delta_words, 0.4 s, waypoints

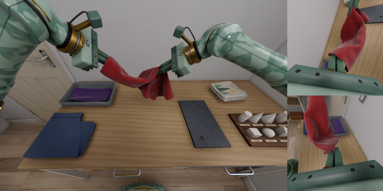R 61 224 359, -71 64 28, 9 -31 95, 2. L -125 177 344, 41 72 57, 10 58 -81, 2. Base. Head 0 46. Camera 599, 0 72 70, 100 0 0

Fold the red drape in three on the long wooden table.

R left 12 down 30 near 11 tipnear 1 ccw 6 tipleft 5 open 1 L right 9 up 25 away 1 tipnear 9 ccw 3 tipleft 13 open 3 B500500500
